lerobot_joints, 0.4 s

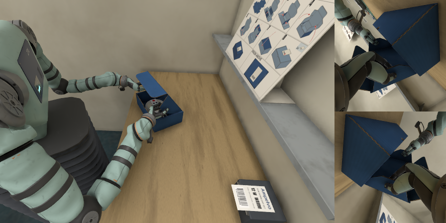R joints 13 34 -34 110 6 -14 -53, 507 -112 926, 100 -1 -9, 1 100 0, 0, tips 12 36 102, 14 46 104, 3 46 104. L joints 7 19 -19 109 59 -25 -113, 509 113 926, 100 -1 -10, 1 100 0, 2, tips 12 -32 102, 15 -46 104, 3 -46 104. Torso joints 287. Base. Camera 238 -569 1405, 37 63 -68, 87 -48 3
{"right_j1.pos": 13.4, "right_j2.pos": 33.5, "right_j3.pos": -33.6, "right_j4.pos": 109.8, "right_j5.pos": 5.6, "right_j6.pos": -14.0, "right_j7.pos": -53.0, "right_grip.pos": 0, "right_thumb_x.pos": 12.1, "right_thumb_y.pos": 35.8, "right_thumb_z.pos": 102.1, "right_index_x.pos": 13.8, "right_index_y.pos": 45.6, "right_index_z.pos": 103.9, "right_middle_x.pos": 3.1, "right_middle_y.pos": 46.3, "right_middle_z.pos": 103.7, "left_j1.pos": 6.6, "left_j2.pos": 18.7, "left_j3.pos": -18.7, "left_j4.pos": 108.8, "left_j5.pos": 59.1, "left_j6.pos": -25.3, "left_j7.pos": -113.4, "left_grip.pos": 2, "left_thumb_x.pos": 12.2, "left_thumb_y.pos": -32.2, "left_thumb_z.pos": 102.4, "left_index_x.pos": 15.3, "left_index_y.pos": -46.5, "left_index_z.pos": 104.1, "left_middle_x.pos": 3.2, "left_middle_y.pos": -46.4, "left_middle_z.pos": 103.5, "t1.pos": 287.1, "forward.pos": 0.0, "left.pos": 0.0, "turn_left.pos": 0.0}

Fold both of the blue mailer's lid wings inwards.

{"right_j1.pos": 13.5, "right_j2.pos": 33.4, "right_j3.pos": -33.6, "right_j4.pos": 109.6, "right_j5.pos": 5.6, "right_j6.pos": -13.9, "right_j7.pos": -53.0, "right_grip.pos": 0, "right_thumb_x.pos": 15.9, "right_thumb_y.pos": 54.9, "right_thumb_z.pos": 92.7, "right_index_x.pos": 17.0, "right_index_y.pos": 30.7, "right_index_z.pos": 97.0, "right_middle_x.pos": 3.5, "right_middle_y.pos": 41.8, "right_middle_z.pos": 101.7, "left_j1.pos": 6.7, "left_j2.pos": 18.6, "left_j3.pos": -18.7, "left_j4.pos": 108.7, "left_j5.pos": 59.1, "left_j6.pos": -25.3, "left_j7.pos": -113.4, "left_grip.pos": 47, "left_thumb_x.pos": 12.9, "left_thumb_y.pos": -9.0, "left_thumb_z.pos": 103.6, "left_index_x.pos": 16.4, "left_index_y.pos": -64.2, "left_index_z.pos": 105.1, "left_middle_x.pos": 3.2, "left_middle_y.pos": -63.3, "left_middle_z.pos": 104.5, "t1.pos": 287.0, "forward.pos": 0.0, "left.pos": 0.0, "turn_left.pos": 0.0}
